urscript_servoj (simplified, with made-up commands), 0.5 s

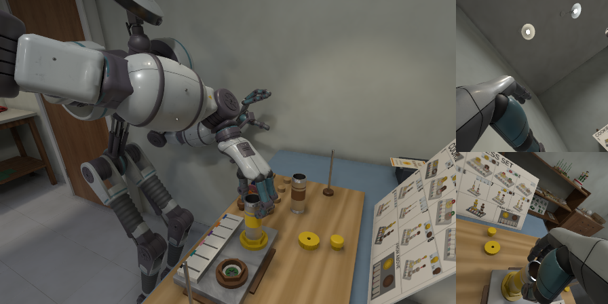R joints 140 47 -124 128 55 -81 115, 647 -193 160, -1 -1 -100, 88 -48 0, 49, tips 21 23 153, 34 92 154, 9 93 155. L joints -9 13 17 141 12 21 6, 477 313 250, 100 -1 -2, -1 9 -100, 119, tips 21 14 152, 30 -130 154, 6 -130 154. Torso joints 422. Base. Camera 876 -690 543, -47 79 -40, 87 49 -5
right: servoj([2.4415, 0.8238, -2.1561, 2.2348, 0.9626, -1.4177, 2.0027])
right: rq_move(150)
right: set_thumb([0.021, 0.023, 0.153])
right: set_index([0.034, 0.092, 0.154])
right: set_middle([0.009, 0.093, 0.155])
left: servoj([-0.1600, 0.2326, 0.3007, 2.4616, 0.2043, 0.3649, 0.0993])
left: rq_move(0)
left: set_thumb([0.021, 0.014, 0.152])
left: set_index([0.030, -0.130, 0.154])
left: set_middle([0.006, -0.130, 0.154])
set_torso([0.422])
set_base([0.000, 0.000, 0.0000])

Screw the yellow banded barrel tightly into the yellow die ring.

right: servoj([2.5388, 1.0266, -2.2801, 2.2063, 1.0116, -0.7517, 1.0148])
right: rq_move(151)
right: set_index([0.034, 0.091, 0.154])
right: set_middle([0.009, 0.093, 0.154])
left: servoj([-0.1593, 0.2309, 0.2998, 2.4602, 0.2035, 0.3643, 0.0978])
left: set_thumb([0.021, 0.013, 0.152])
